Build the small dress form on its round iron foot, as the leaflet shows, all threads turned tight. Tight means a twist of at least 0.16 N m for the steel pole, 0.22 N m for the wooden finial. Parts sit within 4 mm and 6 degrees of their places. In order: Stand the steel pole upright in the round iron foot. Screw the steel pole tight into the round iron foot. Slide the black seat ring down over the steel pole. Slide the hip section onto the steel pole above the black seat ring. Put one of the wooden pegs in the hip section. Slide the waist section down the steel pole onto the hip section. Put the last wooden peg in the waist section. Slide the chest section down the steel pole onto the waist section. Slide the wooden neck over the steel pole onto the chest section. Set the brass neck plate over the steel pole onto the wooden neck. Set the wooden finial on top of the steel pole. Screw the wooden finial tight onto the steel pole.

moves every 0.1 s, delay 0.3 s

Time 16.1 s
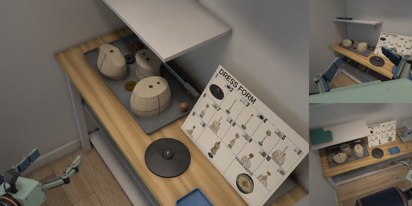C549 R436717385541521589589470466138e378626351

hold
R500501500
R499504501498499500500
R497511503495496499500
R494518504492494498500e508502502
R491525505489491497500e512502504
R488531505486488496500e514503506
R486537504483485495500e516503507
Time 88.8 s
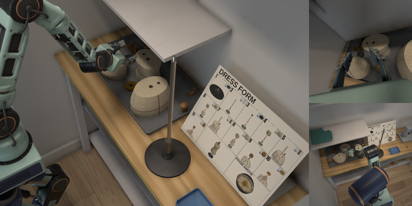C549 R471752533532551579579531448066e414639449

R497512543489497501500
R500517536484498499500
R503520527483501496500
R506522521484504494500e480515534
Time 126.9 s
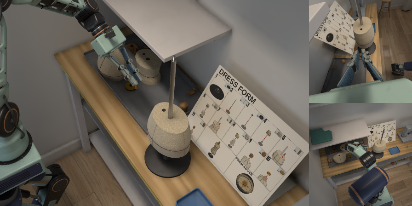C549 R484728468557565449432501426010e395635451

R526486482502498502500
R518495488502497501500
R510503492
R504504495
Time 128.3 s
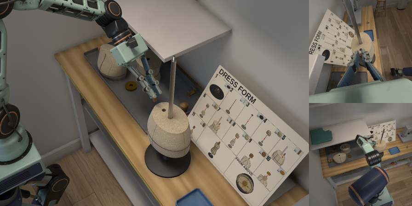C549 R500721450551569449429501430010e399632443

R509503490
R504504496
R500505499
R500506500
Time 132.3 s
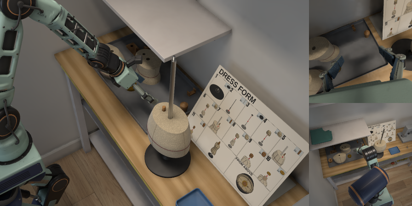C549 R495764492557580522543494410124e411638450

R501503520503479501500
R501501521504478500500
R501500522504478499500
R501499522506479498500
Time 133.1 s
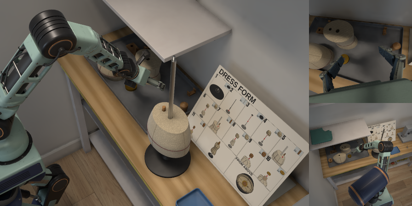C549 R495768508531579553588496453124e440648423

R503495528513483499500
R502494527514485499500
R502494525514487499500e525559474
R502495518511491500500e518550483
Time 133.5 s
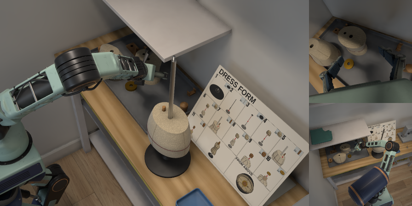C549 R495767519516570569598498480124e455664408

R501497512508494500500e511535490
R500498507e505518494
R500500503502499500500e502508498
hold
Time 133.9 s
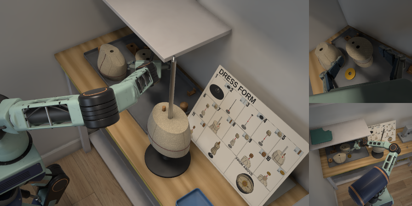C549 R497765529501557582600499499124e466687399

hold
hold
R499508505499498501500
R499517511498495500500
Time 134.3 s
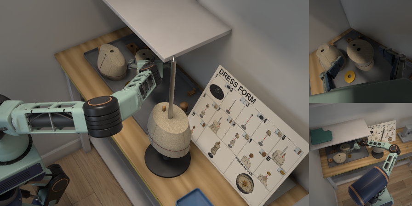C549 R497764531499554584600499502124e467691398

R499524515497493500500
R499526515497493500500
R498526514496493499500
R498523513496493499500
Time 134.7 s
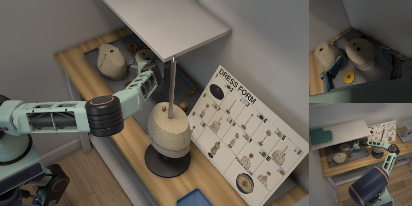C549 R496768533496555584600499506124e468694401

R498517509496494499500
R498511505
R499505503499499500500
hold
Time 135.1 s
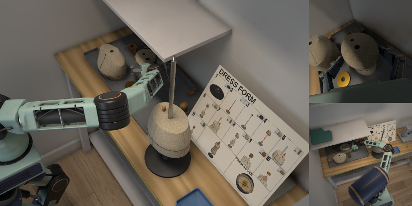C549 R496779540487559579599499517124e472701411

hold
R500499499500500499460
R500499499500500499460
R500500500500500500460
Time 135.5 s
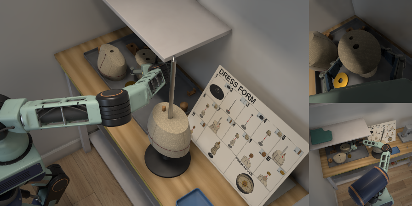C549 R495782541484561578598500520124e472703415

R500500500500500500460
R500500500500500500460
R500500500500500500460
R500500500500500500490
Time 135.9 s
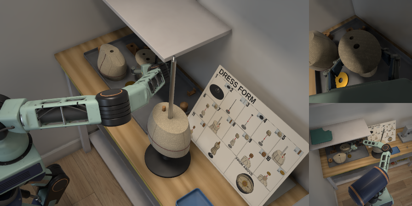C549 R495782541485561578598499520106e472702415

R500500500500500500490
R500499500500500500490
R500494500
R500489500
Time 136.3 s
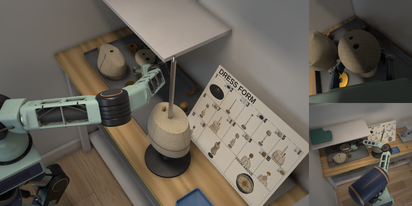C549 R495782541484561578598499520094e472702415

R500492500
R500497500
hold
hold
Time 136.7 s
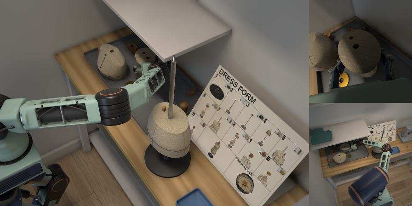C549 R495779541484561578598499520094e472700415

hold
hold
R497495490500502500500e498494488
R493491479499504500500e495485477
R489488466499506500500
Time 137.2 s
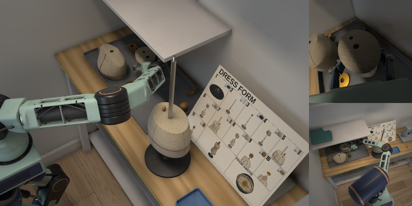C549 R495779541484561578598499520094e471700415

R484490459498507500500
R480489455497505500500
R476487456496502500500
R474484458495499501500
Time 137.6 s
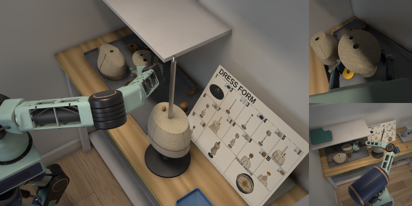C549 R492775530491562578599499513094e469694405

R473481460495496501500
R477476462496494500500e474475472
R482470462497493500500e472478471
R488465464498492500500e472483473
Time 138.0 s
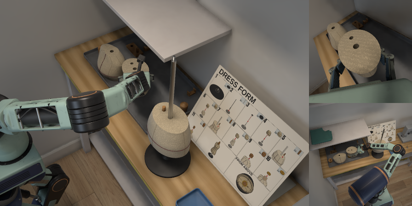C549 R481769511493567574600499510094e460678391

R492461467499492501500e473487474
R494459468499492501500e474489476
R496458468499492500500e474491478
R497458468500492500500
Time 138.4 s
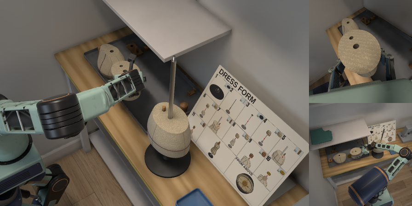C549 R474756495487570570598499519094e447668379

R498457468500493501500
R499456470501495501500
R502455473501496501500e480494489
R505454476501498501500e484495492
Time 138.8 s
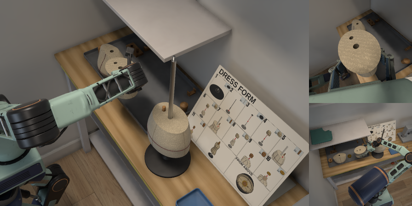C549 R472738480480571567596499529094e435662369

R509452478501500501500e484493495
R511450481502502501500e486492498
R513450484502504501500e488492500
R516451488502507501500e490492503
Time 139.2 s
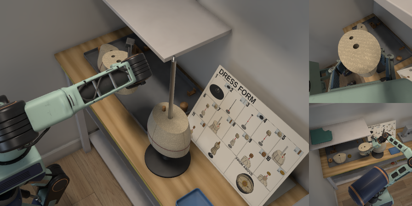C549 R473719469478571567595499532094e425659364

R519451491503509501500
R521452493503510501500
R523452493503511501500
R524453494503511500500e497492509
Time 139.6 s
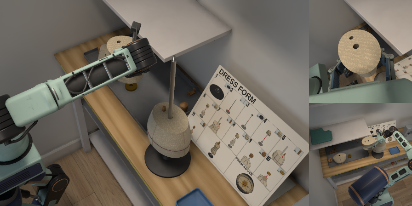C549 R479698463483569570597500524094e419654364

R524454494503511500500e499493509
R524454493503512500500e500492511
R524454492503512500500
R525456490503512499500
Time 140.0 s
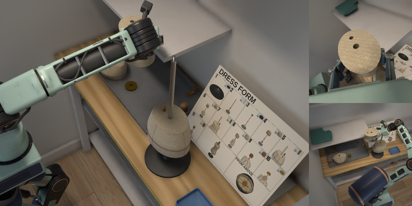C549 R489677460494566575600500508094e416650368

R526460485503513499500
R527470474503514500500
R527482464502515500500e497500497
R524497459501514499500e493502490
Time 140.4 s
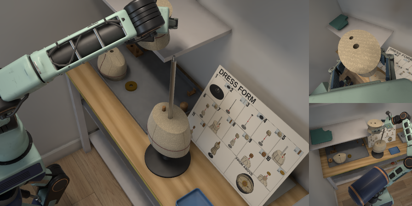C549 R500657456508563577599500490094e417646374

R519507460500511499500
R511512471500507500500
R506513483500503500500
R502508493
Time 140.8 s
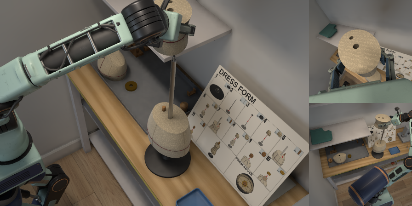C549 R511652440524561575595500470094e415645374

R500503497
hold
R500500500
hold
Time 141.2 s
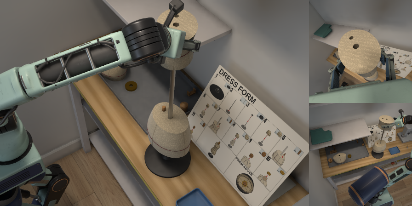C549 R513656433527561574594500465094e413647371

hold
hold
R500506500
R500513499
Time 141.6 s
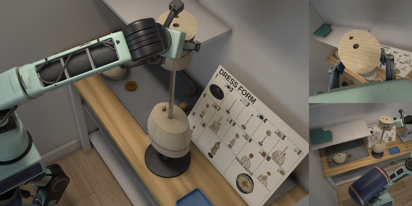C549 R513656433527561574594500465094e413647371

R500517499
R499518500
R499521500500498500500
R500525500500495500500e505511489
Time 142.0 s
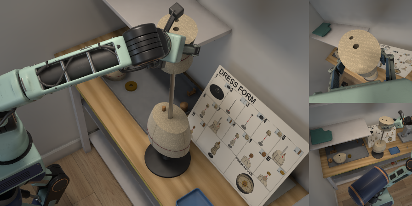C549 R513660433527561574594500465094e413647370

R501532500500491500500e515518486
R501539500500486500500e523524485
R501542500500484500500e529527487
R501542500499483500500e531528491
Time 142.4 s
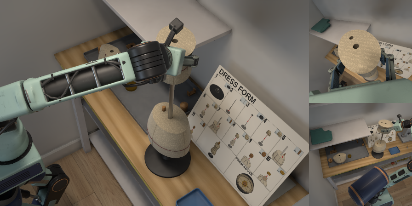C549 R513670433524561576596500470094e412650366

R500541500499483500500e531529495
R500542500500483500500
R500543500500483500500
R501543500500483500500
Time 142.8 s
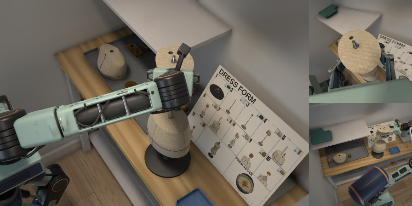C549 R514689433504561579600499495094e424661361

R500541500499486500500
R500539500499489500500e520524503
R500529500499494500500e513519500
R500520500500498500500e505511497
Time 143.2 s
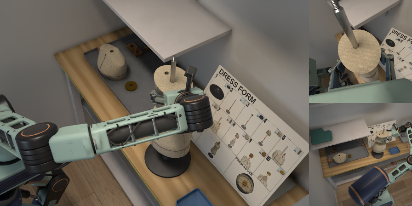C549 R514708433484561578598499520094e438674361

R499515500500499500500
R500513500
R500511500
R500509500
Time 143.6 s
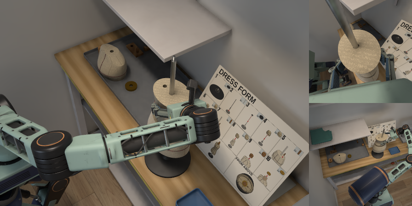C549 R514719433478561576596500528094e444682361

R500506500
R500502500
hold
hold
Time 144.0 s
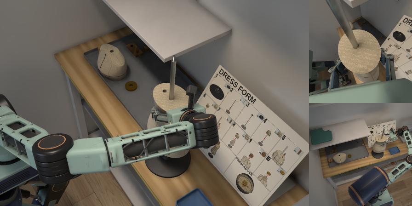C549 R514724433477561576596500529094e444684361

R500502500500500500529
hold
hold
hold
hold
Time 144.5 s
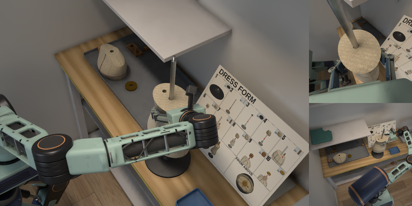C549 R514724433478561576596499529098e444684360

hold
R502496495
R504490486499501500500
R507486474499504499500
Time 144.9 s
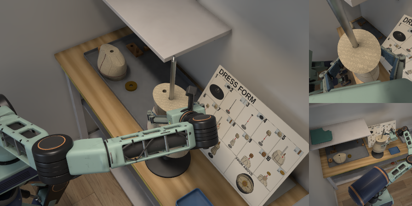C549 R514725433478561576596500529124e444684360

R510485464498509498500
R509491462497513497500e480490486
R506500468496515497500e471490481
R499509473495517497467e462486479
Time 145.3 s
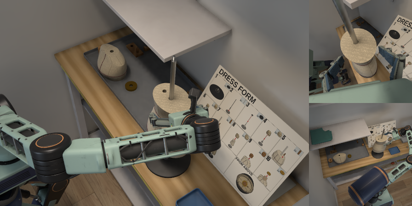C549 R517720425482562576597499524124e443683360

R490514476494517497500e454481479
R477514480494514498460e451479483
R462512486494508501460e452477490
R452511497494502504460e458478496
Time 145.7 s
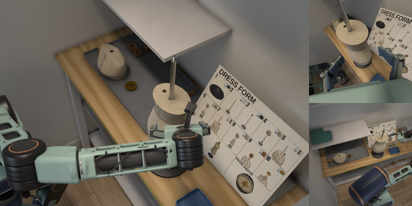C549 R518721411502568573600495501117e431678353

R452510512495498505460e468481501
R457512525496496505460e479483505
R462514534497496505472e487485508
R470516539497497504500e494486509
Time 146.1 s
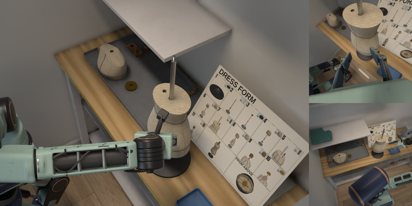C549 R501727407509574567600497491063e411668347

R476518543497498503500e501488511
R481519545e506489511
R485520547499499501500e511491512
R489519547499500500500e516492513
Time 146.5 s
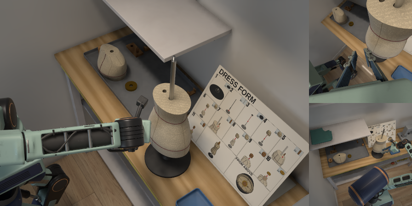C549 R486734422501578563600502495028e403661350

R492519549e521494515
R494519549500500499500e525495516
R497519549e530498518
R501518549501500498500e533500520
